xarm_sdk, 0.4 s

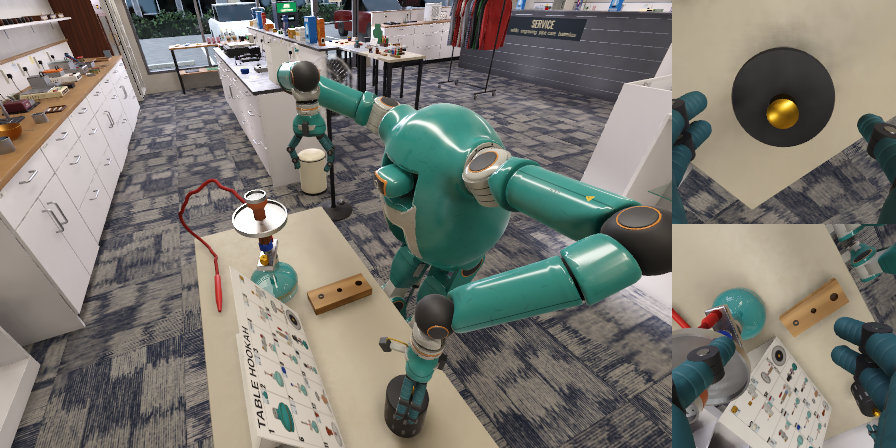R 349 -119 423, 1 1 -100, -83 55 0, 71, tips 0 -45 146, 12 44 146, -12 43 146. L 351 425 137, 7 -5 -100, -70 -71 -1, 110, tips 0 64 145, 12 -63 147, -12 -63 147. Base. Camera 614 698 818, -30 -76 -58, -92 40 -4
right.set_servo_cartesian([349.0, -119.0, 423.0, -179.9, 0.8, -123.5])
right.set_gripper_position(482)
right.move_thumb(0.0, -45.1, 145.6)
right.move_index(11.5, 43.7, 146.4)
right.move_middle(-11.5, 43.3, 146.4)
left.set_servo_cartesian([351.2, 424.7, 137.1, -179.3, -4.7, -44.7])
left.set_gripper_position(740)
left.move_thumb(0.0, 64.0, 145.3)
left.move_index(11.5, -63.0, 146.8)
left.move_middle(-11.5, -62.9, 146.5)
base.move(0.0, 0.0, 0.0)

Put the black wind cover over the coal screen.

right.set_servo_cartesian([348.8, -119.0, 423.2, -179.9, 0.8, -123.5])
right.set_gripper_position(489)
right.move_thumb(0.0, -45.8, 145.6)
right.move_index(11.5, 44.4, 146.4)
right.move_middle(-11.5, 44.5, 146.3)
left.set_servo_cartesian([355.3, 420.3, 89.8, -179.1, -4.8, -44.8])
left.set_gripper_position(743)
left.move_thumb(0.0, 64.2, 145.0)
left.move_index(11.5, -63.4, 146.5)
left.move_middle(-11.5, -63.2, 146.5)
base.move(0.1, 0.1, 0.0)
